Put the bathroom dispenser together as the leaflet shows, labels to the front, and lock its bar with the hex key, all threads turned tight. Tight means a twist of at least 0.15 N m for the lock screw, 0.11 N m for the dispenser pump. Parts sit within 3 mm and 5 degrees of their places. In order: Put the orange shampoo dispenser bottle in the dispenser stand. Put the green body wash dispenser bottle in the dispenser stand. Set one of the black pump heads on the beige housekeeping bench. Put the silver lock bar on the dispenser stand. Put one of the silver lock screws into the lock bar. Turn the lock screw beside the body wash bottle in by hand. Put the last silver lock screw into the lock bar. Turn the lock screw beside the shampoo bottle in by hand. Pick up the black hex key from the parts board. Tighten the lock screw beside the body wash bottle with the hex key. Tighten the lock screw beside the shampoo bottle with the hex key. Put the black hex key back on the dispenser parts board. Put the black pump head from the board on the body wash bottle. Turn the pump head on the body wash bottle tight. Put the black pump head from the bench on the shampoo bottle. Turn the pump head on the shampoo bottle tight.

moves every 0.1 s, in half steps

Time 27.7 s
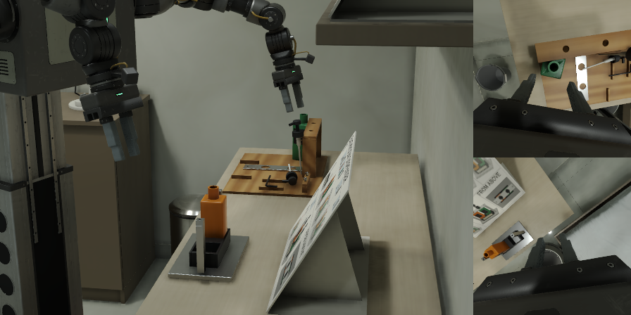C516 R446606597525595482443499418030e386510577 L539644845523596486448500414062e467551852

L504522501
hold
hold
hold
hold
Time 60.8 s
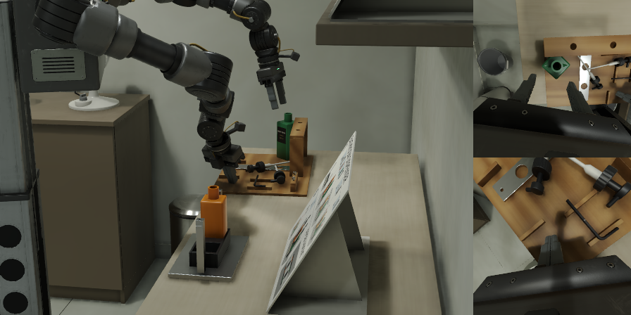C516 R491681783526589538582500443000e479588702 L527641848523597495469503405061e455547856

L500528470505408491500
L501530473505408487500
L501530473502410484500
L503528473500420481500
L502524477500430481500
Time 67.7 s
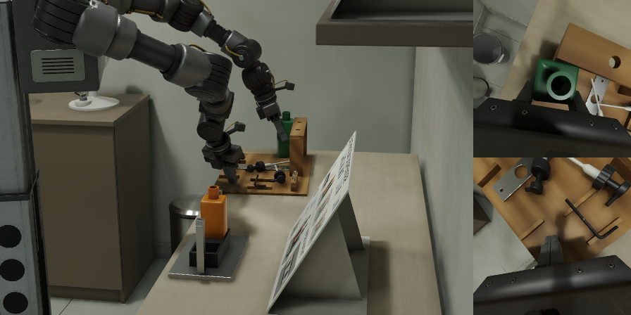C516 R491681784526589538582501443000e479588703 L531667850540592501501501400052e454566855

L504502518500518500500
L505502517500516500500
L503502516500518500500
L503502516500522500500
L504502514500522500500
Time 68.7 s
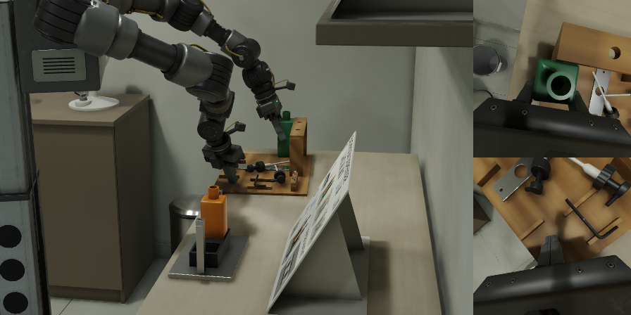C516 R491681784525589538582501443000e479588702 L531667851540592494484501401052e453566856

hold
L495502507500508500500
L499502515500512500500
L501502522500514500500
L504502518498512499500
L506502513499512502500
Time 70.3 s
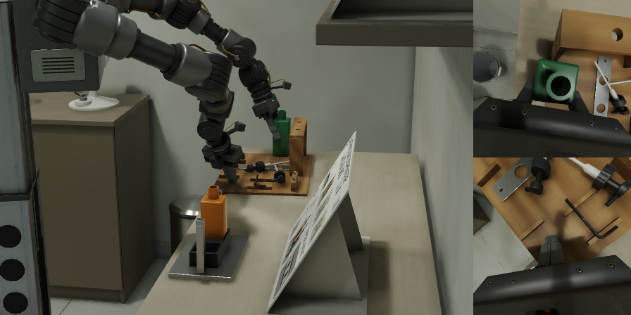C516 R491681784526589538582501443000e479588703 L528666854539591490473501404052e451564858

hold
L502502501500500500500
hold
hold
R500514487495500502530 L498492495
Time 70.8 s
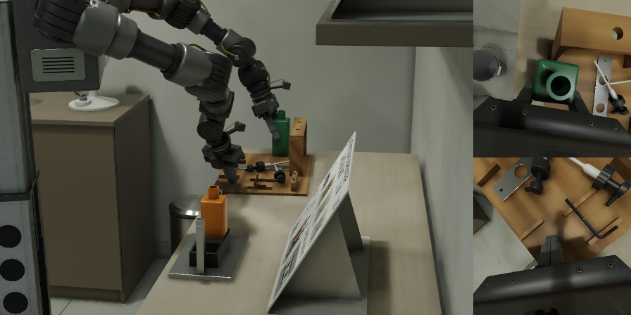C516 R491681784526589538582501443000e479588703 L527666853539591490474500404052e451564858

R502498484 L493480491499498502500
R509474475493500502500 L483460477501494504500
R522446467 L472446458500492506500
R532434450496502499500 L462440432500488506500
R547438425495504496500 L455442410499484508500
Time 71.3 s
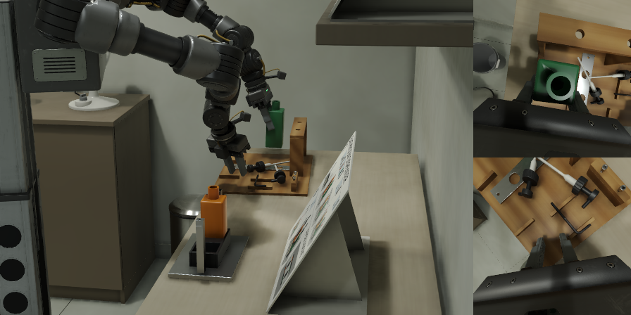C516 R496670775526590534582498442030e486581697 L521655843536593492481499402052e447555863

R556452405492504497500 L457452387499480510500
R562462395491504497500 L462460379498478512500e535470474
R560466388491506497500 L471464371500478513500
R555464384491506497500 L478464369500478511500
R550464380491506497500 L483464367502476507500
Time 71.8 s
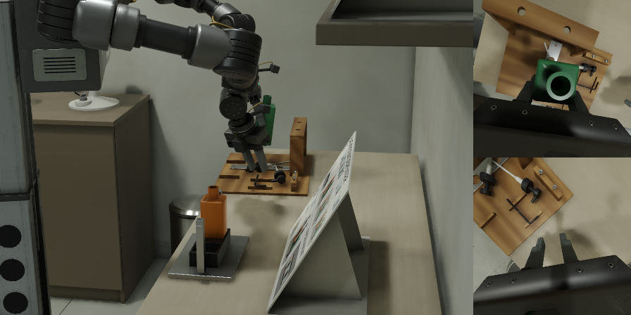C516 R510660747530592526579491439030e496570675 L512645812529596498500498400052e455548856

R542464379490504499500 L489464367504476506500
R537464377490506499500e516450410 L497462368505476504500e584474392
R531462375490506499500e510450410 L506462369504476501500e580472380
R525462373490506499500 L512462369504476499500
R519462373489504500500 L518464371504476499500
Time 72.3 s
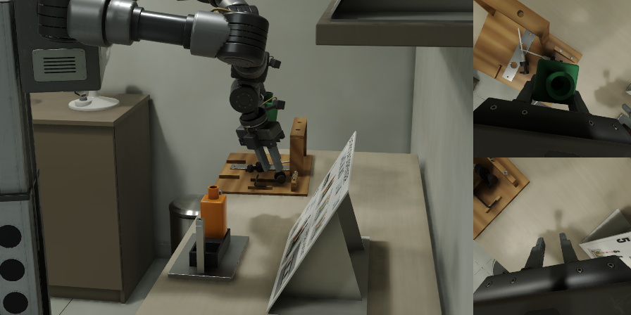C516 R518650716533593517576485436030e499559651 L513635779527596508521502402052e474542828

R510462374489504500500 L521468385505478498500e546462362
R504460374489506500500 L522472400503482497500e532464378
R495458373489506500500 L518478430503488497500e518476413
R489456375489506502500 L511486457501492496500
R479458378489506502500 L506496483
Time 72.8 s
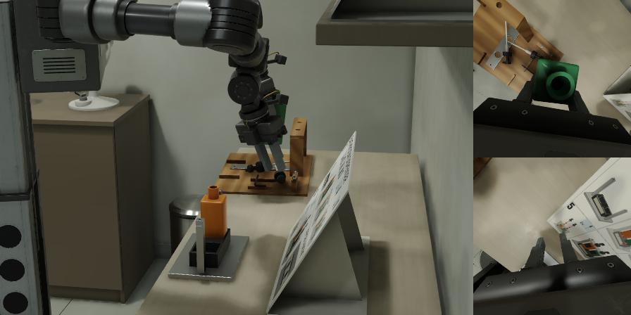C516 R517640683533594507573480435030e494548626 L517630760528595514533504406052e482536802

R474458381490506503500
R468456381490504505500e450460406
R462456385490504505500e446456413
R460460395492506504500
R461466412492506504500
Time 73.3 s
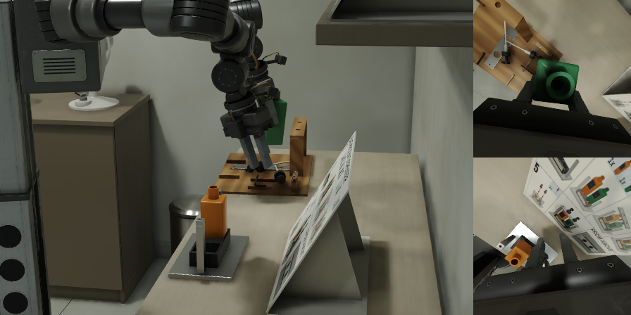C516 R508629655530595499570477433030e481539603 L517630760528595514533504406052e482537801

R471474437494504504500
R482484462
R491492482
hold
hold
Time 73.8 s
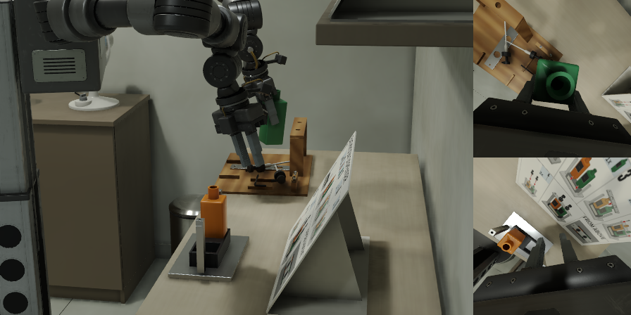C516 R505626647529596497570477433030e474537595 L518630760528595514533504406052e482537801

hold
hold
hold
L498498499
hold
L498498499
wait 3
B500500497
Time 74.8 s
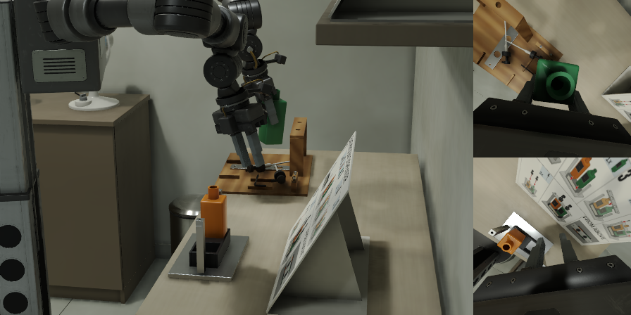C516 R505626647528596497570477433030e474537595 L517629760528595514533504406052e482536801

B500500489
B500500477
R499500497 B500500465
R498502495 L499498496 B500500453
B500500443
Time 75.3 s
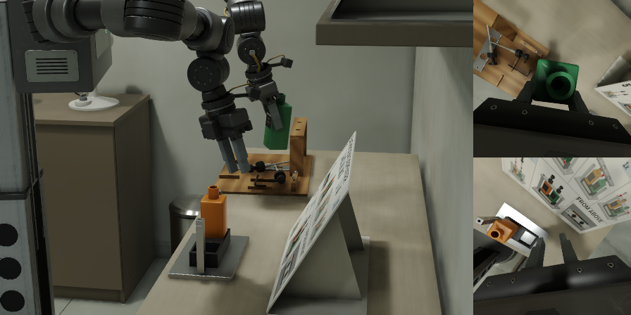C516 R495626634528596494562477425030e462537587 L521629744530595510522503403052e489536792

R497500497 L499498496 B500500434
B500500428
B500500423
B500500419
R498500499 B500500418
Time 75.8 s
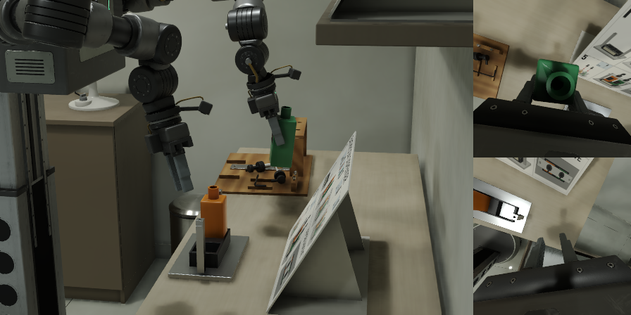C516 R467626606525596486540477411030e424537570 L521629705531595502495504400052e503536760

B500500419
B500500420
B500500426
B500500432
R501498503 B500500439
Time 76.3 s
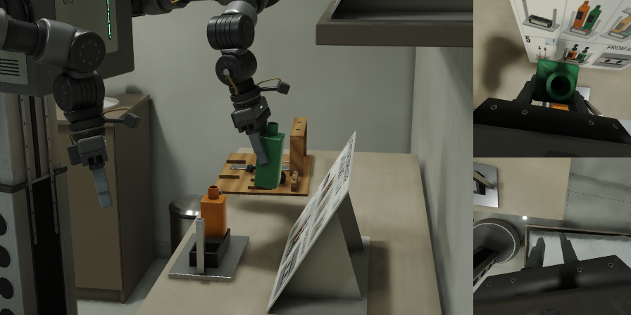C516 R433626586521596480515477404030e380537564 L512629668531595494469504405052e509536726

B500500449
B500500459
L501500503 B500500471
R503500503 B500500484
R505500504 L502500505
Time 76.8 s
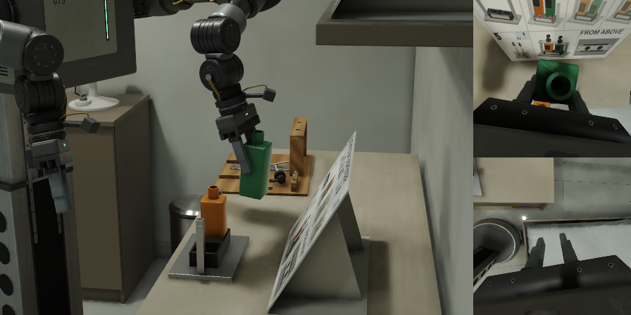C516 R418626581519596478504477403030e360537565 L504629653530595490459504409052e508536708

hold
R504498501
hold
hold
hold
